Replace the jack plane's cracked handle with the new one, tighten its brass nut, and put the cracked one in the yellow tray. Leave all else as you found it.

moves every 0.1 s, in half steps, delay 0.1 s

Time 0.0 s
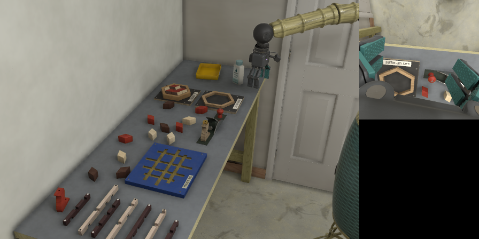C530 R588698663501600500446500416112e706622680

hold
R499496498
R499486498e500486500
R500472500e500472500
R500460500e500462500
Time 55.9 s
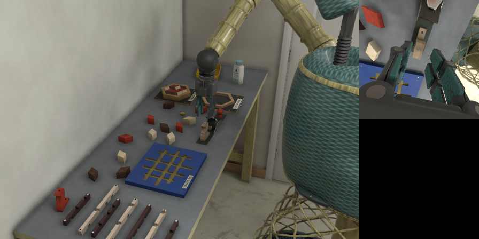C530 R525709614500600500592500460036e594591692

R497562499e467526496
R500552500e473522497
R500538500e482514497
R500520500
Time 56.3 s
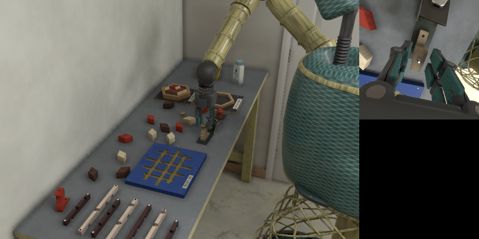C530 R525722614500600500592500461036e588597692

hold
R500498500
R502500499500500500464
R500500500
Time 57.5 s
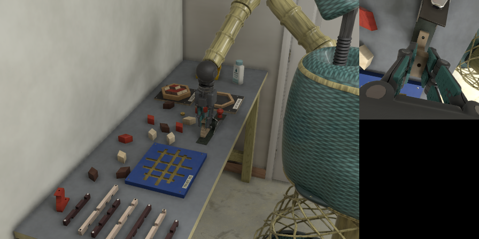C530 R525718614500600500592500461019e589596692

R500436500e530478503
R500436500e530478503
R500438500e529478502
R500438504e532480502
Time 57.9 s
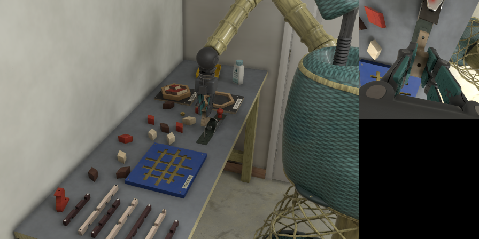C530 R525704614500600500592500461019e596591693

R502438522500504500500e542484512
R505444544500506500500e551488523
R506466573500510500500e559500537
R508488595500516500500e562512545
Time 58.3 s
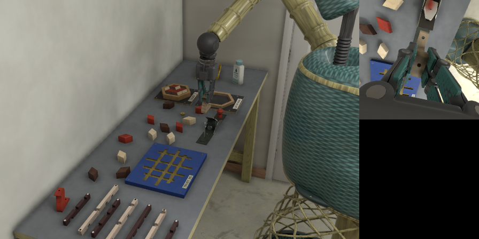C530 R526692621500600500591500458019e606587696

R509502606500518500500e564520548
R509506609502516499500e562522545
R508506607502516499500e558522540
R508506607502516499500e556522536
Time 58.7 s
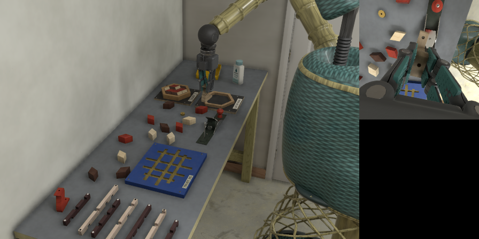C530 R528692647500600499584500446019e623592708

R509506609502518499500e555522535
R510506608502518499500e553524531
R508506607503516501500e550524529
R508506607503516501500e548522525
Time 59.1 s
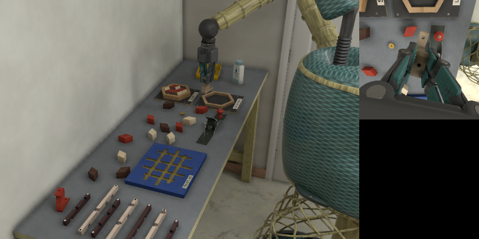C530 R530693668500600499577499436019e632597714

R508506607502518499500e544522523
R508506607500518500500e540524520
R509506609501516502500e539522519
R509504609503516501500e534522517
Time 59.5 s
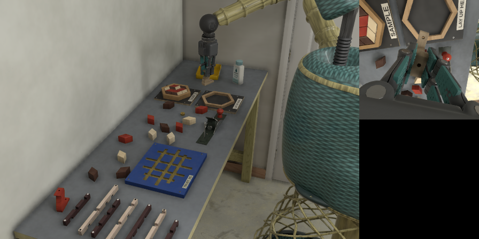C530 R531695692500600499568499427019e643602720

R508504607502518499500e527522514
R508506607502518499500e522522513
R508506607503516501500e519520512
R508506607503516501500e514520512
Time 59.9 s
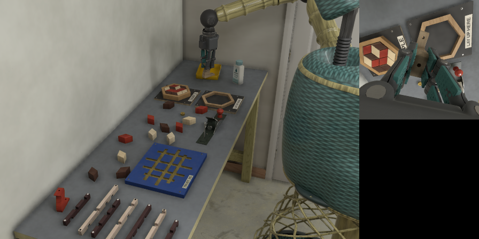C530 R534696716500600499558499419019e650608724

R508506607502516499500e509520511
R508506607502518499500e503520510
R508504607503518501500e502518508
R508504607503516501500e498518508
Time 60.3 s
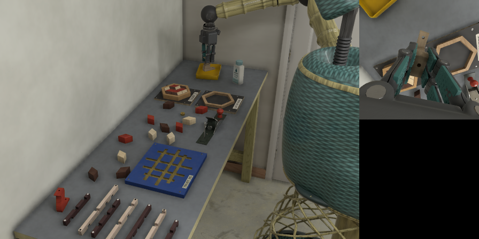C530 R536698743500600499546499411019e652614727

R507504605503516501500e491518508
R505506606503516501500e485518506
R508506607502518499500e481520507
R508504607502518499500
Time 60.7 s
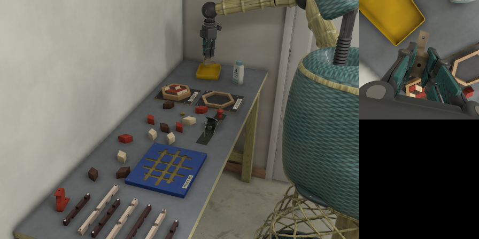C530 R538699764500600499536499407019e651617728

R506510604503516501500
R504520597503514501500
R503538584503514501500
R503554568503512501500e469540511
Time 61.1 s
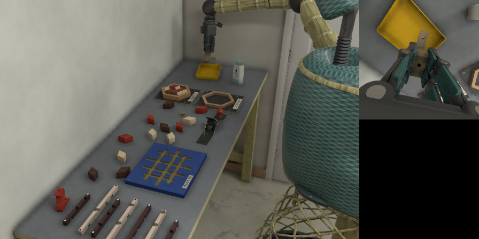C530 R540703786500600499524499403019e644622730

R500554539e480536510
R499542514e488522507
R496520500e495510503
hold
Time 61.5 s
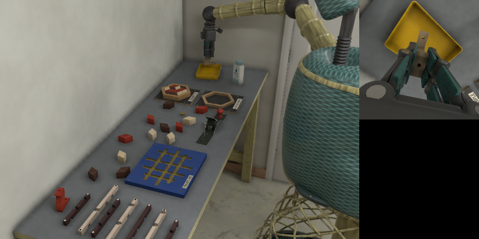C530 R540713794500600500520500402019e640629731

R498498497500502500500
hold
hold
hold
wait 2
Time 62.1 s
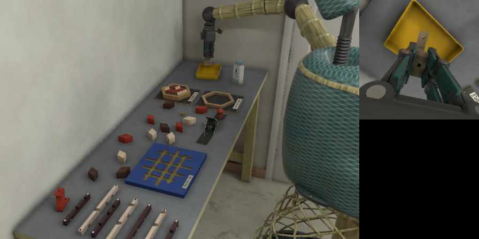C530 R540714794500600500519500402019e640629731

R498496497
hold
hold
hold
R501514497
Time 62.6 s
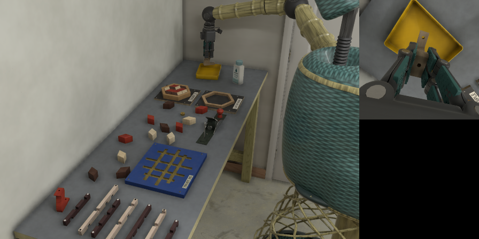C530 R540713794500600500519500402019e640629731

R501532497
R502540499
R500538500
R500530500
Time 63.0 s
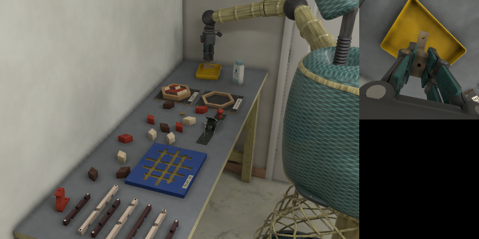C530 R540720794500600500519500402019e639632732

R499518498
R499510498
R501508497
hold
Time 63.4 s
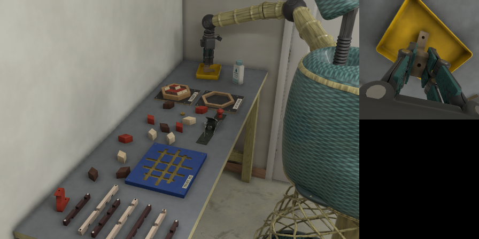C530 R540724794500600500519500402019e638633732

R500500500
hold
hold
R501498497500498500521
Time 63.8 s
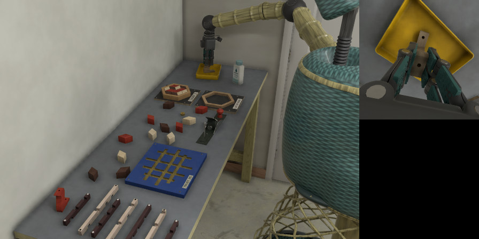C530 R540725794500600500519500402019e638633732

hold
hold
hold
R499496498
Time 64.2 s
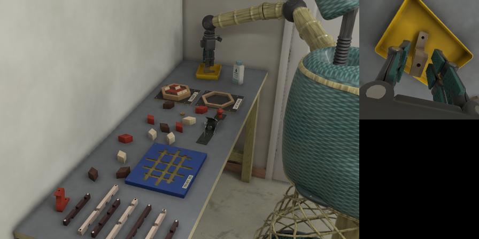C530 R540725794500600500520500402040e638633732

R499478498
R498456497e508488498
R498430489e513476495
R496420477e515464491
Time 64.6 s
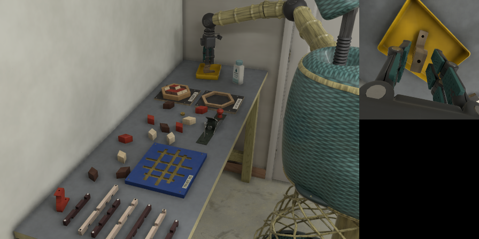C530 R540721794500600500520500402040e639632732

R486436445500498500500e515462491
R479464417e515466491
R474486406500496500500e511472491
R474494401500496500500e507476491
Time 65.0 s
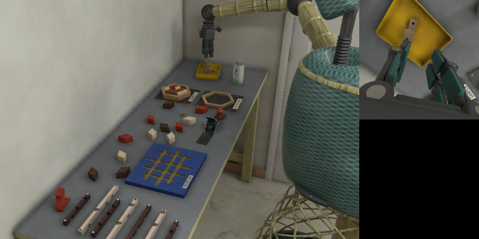C530 R537708783500600500521500402040e643624730

R476498400499496498500e502478492
R473498400497496499500e498480492
R473498400498496501500e492478491
R474498401500496500500e491478489
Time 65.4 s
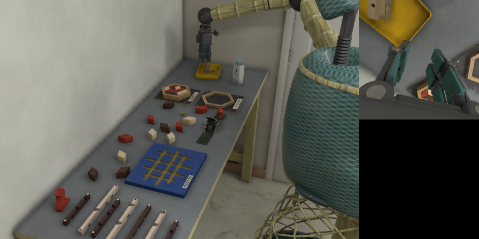C530 R531707758500600500525500403040e643617728

R474498401500496500500e484480489
R474498401497496499500e481480488
R474498401497496499500e478480487
R474498401498496501500e476480487
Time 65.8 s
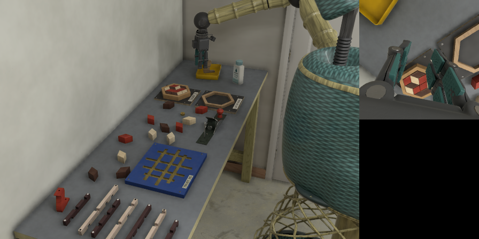C530 R526707740500600501527501404040e640613725

R474498406498496501500e473480486
R477498414500496500500e473482486
R484498433e477488488
R490498455
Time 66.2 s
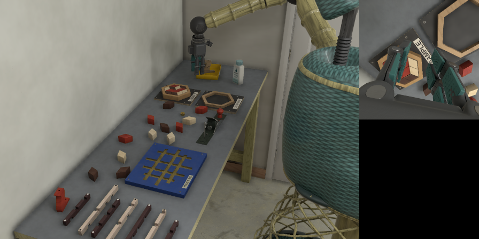C530 R521706719500600501530501405040e635609722

R495498480498498501500
hold
hold
hold
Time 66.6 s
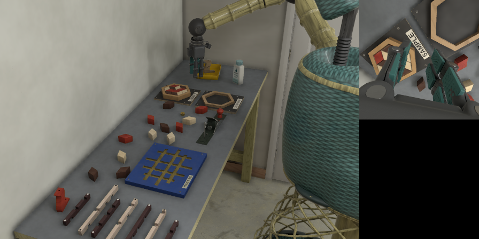C530 R519706713500600500531501405040e633608721

hold
hold
R500500500
hold
R500500500
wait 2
B500500502
B500500510
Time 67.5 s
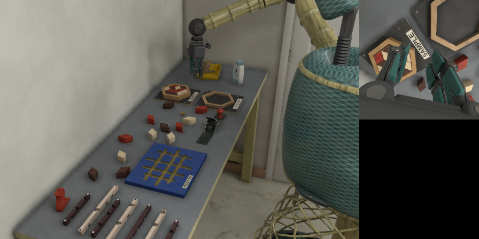C530 R519707714500600500531500405040e632608721

B500500521
R496500498 B500500532
R495500496 B500500542
B500500551
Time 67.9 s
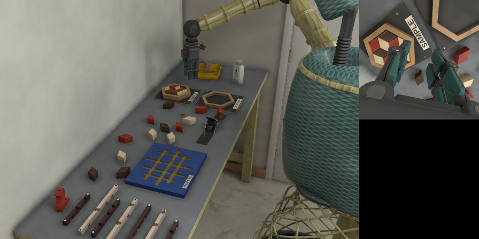C530 R510707706500600500537500407040e623608720

B500500558
B500500565
R500498496 B500500571
B500500575
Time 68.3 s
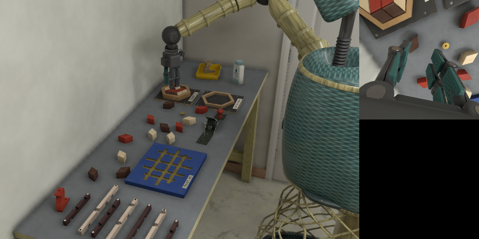C530 R485707681500600500552500415040e594608714

R498500497 B500500577
R499500498 B500500578
B500500577
B500500575
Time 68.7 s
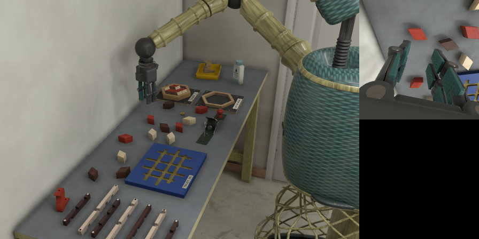C530 R457707634500600500573500431040e549608693

B500500571
B500500565
B500500558
R501498502 B500500551
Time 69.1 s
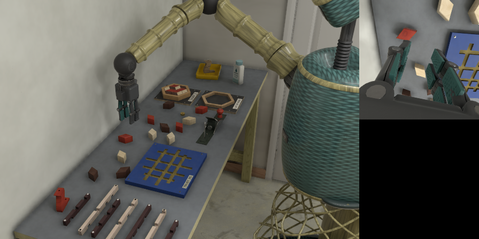C530 R445707598500600500584500446040e527608676

B500500542
R501498502 B500500532
R502500503 B500500521
B500500510
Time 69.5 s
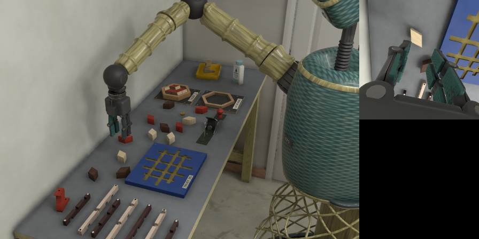C530 R441707572500600500591500458040e512608660

R502498503
hold
hold
hold
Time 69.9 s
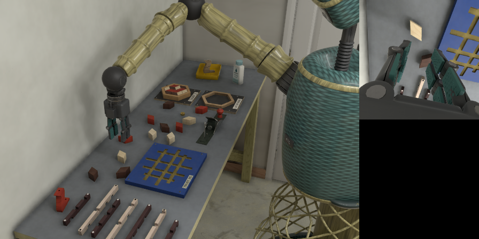C530 R440706569500600500591500460040e511608658

R488500484500498500500
R474500464500494500500
R457500444500492500500
R447500431500490500500e460514428
